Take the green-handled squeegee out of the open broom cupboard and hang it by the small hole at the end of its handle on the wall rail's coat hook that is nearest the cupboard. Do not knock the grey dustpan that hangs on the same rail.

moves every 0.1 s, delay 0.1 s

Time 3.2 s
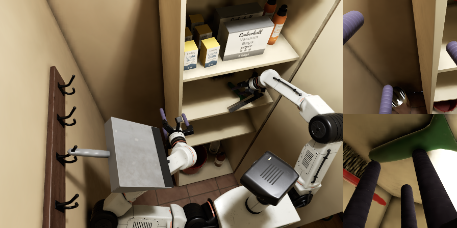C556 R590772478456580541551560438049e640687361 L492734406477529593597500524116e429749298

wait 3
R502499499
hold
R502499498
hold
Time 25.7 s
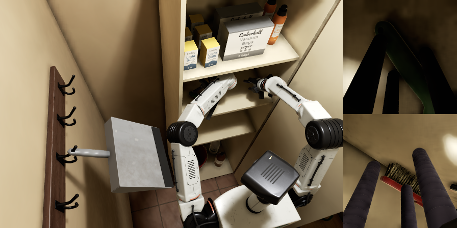C556 R609769488477569569512572432050e632685354 L533778471450583526576528558049e506721375

hold
L499499499500500500460
L499499499500500500460
L499499498500500500460
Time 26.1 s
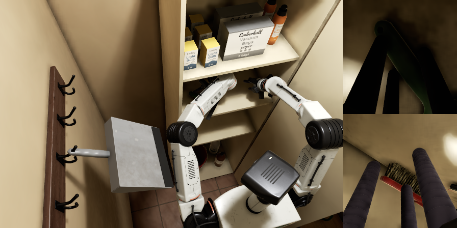C556 R609769488477569569512572432050e632685354 L533778471450583526576528558037e506721375

L499499498500500500490
L499498498500500500490
L499496498500500500490
L500492499
L500489499
L500491498
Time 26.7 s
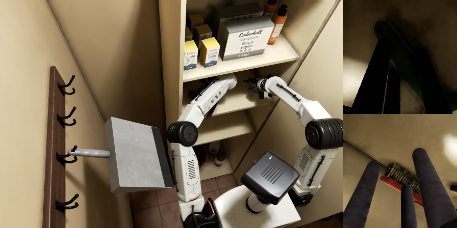C556 R609769488477569569512572432050e632685354 L533777471450583526576528558036e507721375

L499495498
L499497498
hold
hold
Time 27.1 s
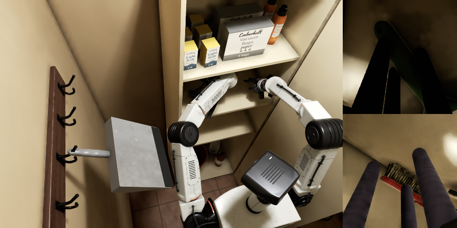C556 R609769488477569569512572432050e632685354 L533775471450583526576528558036e507720374

L505495491
L512491482501501501500
L518487473503502503500
L521485466503502504500
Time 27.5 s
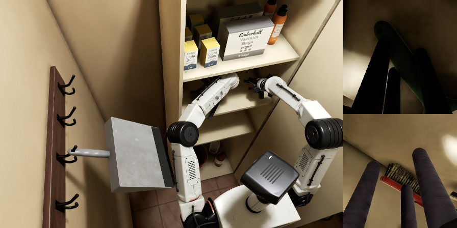C556 R609770488477569569512572432050e632685354 L534774469450582526576528558036e507718372

L523486460503503505500
L523490456502503506500
L521495452502503508500
L517500450502503509500
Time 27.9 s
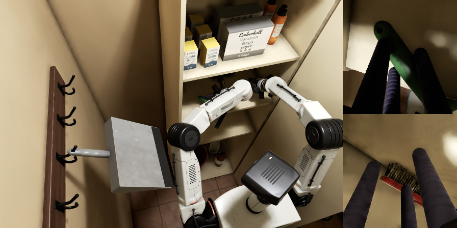C556 R609769487477569569512572432050e632685354 L544768454445577533577531556036e507709365

L510507449501502511500
L503514450500501513500
L495520452499500514500
L488525454498498514500
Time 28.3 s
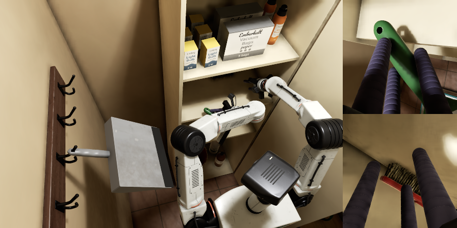C556 R609769487477569569512572432050e632685354 L550771430434564539573542554036e512701357

L481528457498497514500
L475529461497496515500
L470529464496494515500
L466528466495493514500
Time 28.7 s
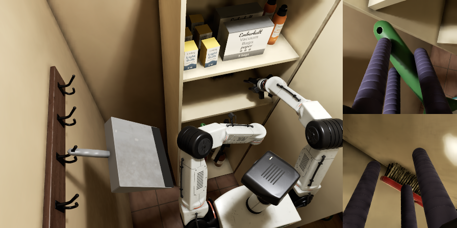C556 R609769488477569569512572432050e632685354 L543783412420549536560559554036e518699354

L463526468495492513500
L460524469495491513500
L456521470495489512500
L454517472495488512500
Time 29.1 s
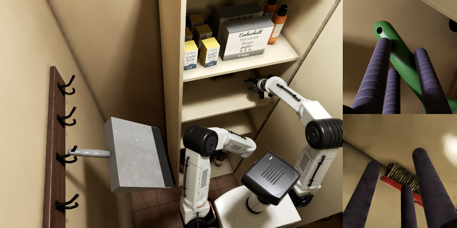C556 R609769488477569569512572432050e632685354 L527795398408533523540573555036e523702358

L452514473495487511500
L451511474495487511500
L450507476495486511500
L449503476495486510500
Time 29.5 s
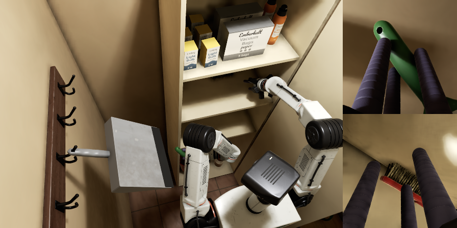C556 R609769488477569569512572432050e632685354 L506801387401516504516582555036e522707363

L449500478496485509500
L449498479496485509500
L449495480495485509500
L449492481495484509500
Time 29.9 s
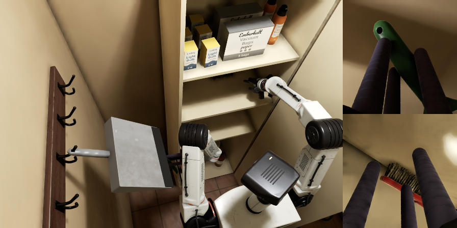C556 R609769488477569569512572432050e632685354 L484802378402501481491586550036e517710367

L449489483496484508500
L450486485496485507500
L451483485496484507500
L452480486496484507500
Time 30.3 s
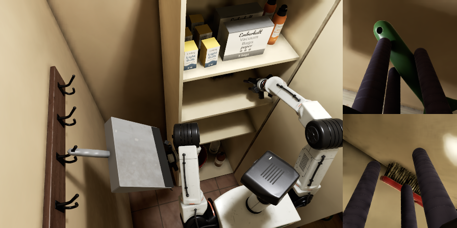C556 R609769488477569569512572432050e632685354 L464798371408488462472587541036e510712368

L453477489496484506500
L454474491495484505500
L457470492495485505500
L460467493496485504500
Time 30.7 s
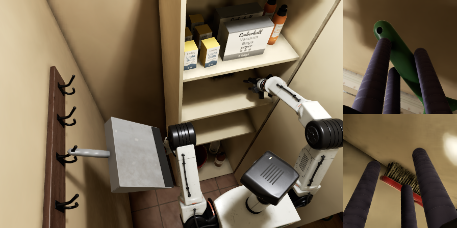C556 R609769487477569569512572432050e632685354 L441788366425475439453585524036e505713368

L466467496496487503500
L473470498496489502500
L481475499497492501500
L488481499498494501500
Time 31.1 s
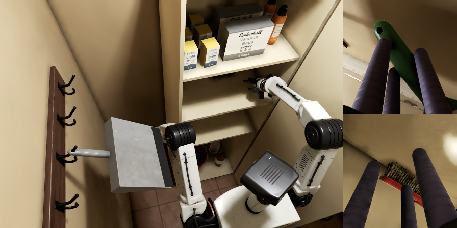C556 R609769487477569569512572432050e632685354 L426774364440468427446583508036e504714369

L495489499
hold
hold
L500499499
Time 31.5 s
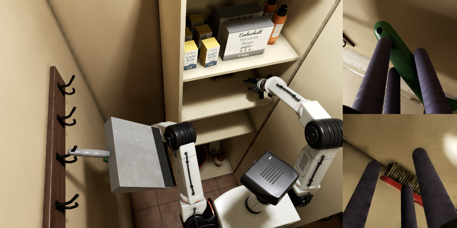C556 R609769487477569569512572432050e632685354 L423770364444466424444583504036e505715369

hold
hold
L501499499
L502499499
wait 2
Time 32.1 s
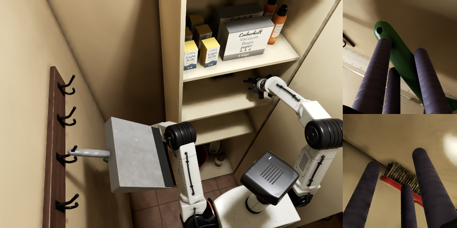C556 R609769487477569569512572432050e632685354 L423770364444466424445583504036e505715370

hold
L496490499499497500500
L490480500498494500500
L487470501498491500500
L485462502497490499500
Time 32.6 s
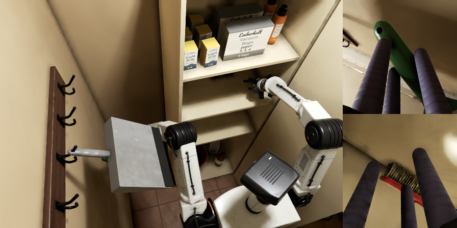C556 R609769487477569569512572432050e632685354 L421765364448465422444583500036e505715370

L486455504496489498500
L488450506496489498500
L491448508497490497500
R501499499 L494448508497491497500
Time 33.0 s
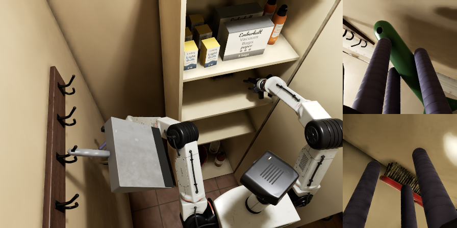C556 R609769487477569569512572432050e632685354 L414747367461463416448584487036e507718372

L497448509497492497500
L499448510497493496500
L501448510498495496500
L504448510499496496500
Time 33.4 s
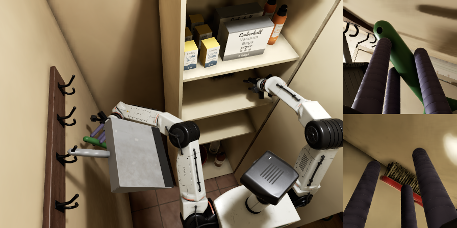C556 R609769488477569569512572432050e632685354 L412727371470462412454586478036e509720374

L506448511500496495500
L507448511500498495500
L509449511501500496500
L511450511502502496500
